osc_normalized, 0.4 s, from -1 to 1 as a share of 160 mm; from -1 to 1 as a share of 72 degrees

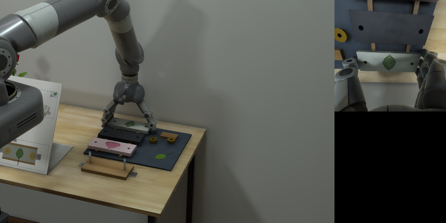R 699 2 793, 0 2 -100, -18 98 2, 152, tips 0 -95 173, 30 86 178, 0 87 178, -30 87 178. Camera -827 -979 1801, 78 42 -47, 48 -88 2

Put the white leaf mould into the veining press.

[0.000, 0.000, 0.000, 0.000, 0.000, 0.000, -0.85, 0.000, 0.158, 0.051, 0.000, -0.085, 0.008, 0.000, -0.089, 0.009, 0.000, -0.085, 0.009]
